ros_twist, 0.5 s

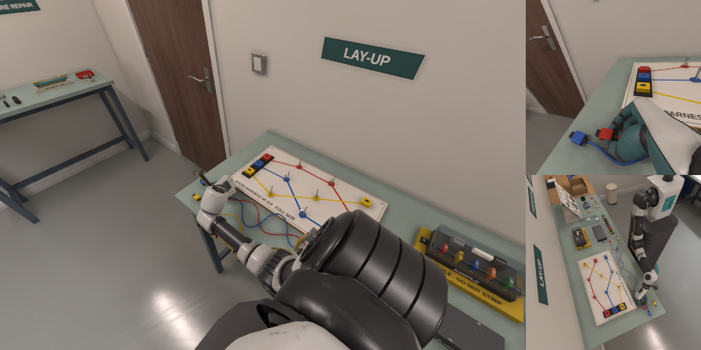R 553 -410 16, 68 -3 -73, -5 -100 0, 6, tips 15 32 124, 16 61 125, 7 44 65, -9 40 58, -21 39 53. Base. Head -52 45. Camera 42 -68 680, 43 -55 -72, -79 -62 0

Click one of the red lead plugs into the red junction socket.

twist: {linear: {x: -0.005, y: -0.026, z: 0.189}, angular: {x: -0.12, y: 0.13, z: 0.10}}
gripper: {position: 0.000}
thumb: {thumb_x: 0.001, thumb_y: 0.005, thumb_z: 0.000}
index: {index_x: 0.000, index_y: -0.003, index_z: 0.000}
middle: {middle_x: 0.000, middle_y: 0.002, middle_z: -0.003}
ring: {ring_x: -0.002, ring_y: 0.001, ring_z: -0.001}
little: {little_x: -0.001, little_y: 0.002, little_z: -0.002}
cmd_vel: {linear: {x: 0.000, y: 0.000}, angular: {z: 0.000}}
head: {pan: 0.00, tilt: 0.00}
